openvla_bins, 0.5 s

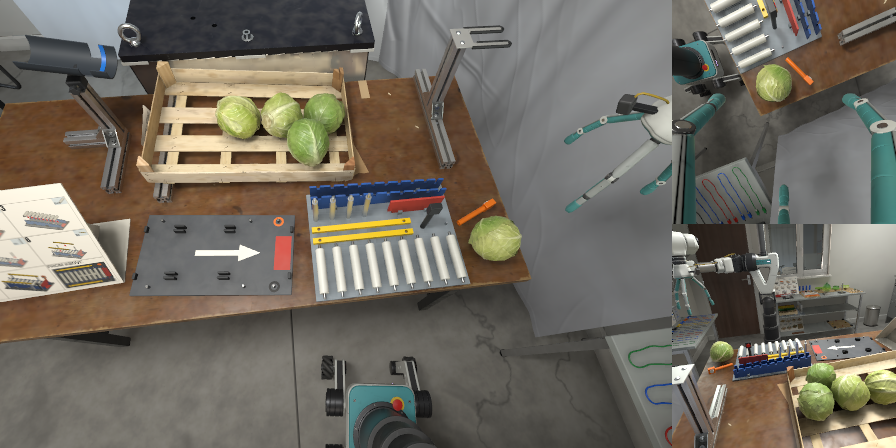R 516 -91 639, -3 41 91, 72 -62 31, 175, tips 0 -96 200, 83 48 200, -83 48 200. Base. Camera 868, 3 -41 -91

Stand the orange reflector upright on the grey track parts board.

127 142 161 128 128 128 255 128 128 128 128 128 128 128 128 128 128 128 128
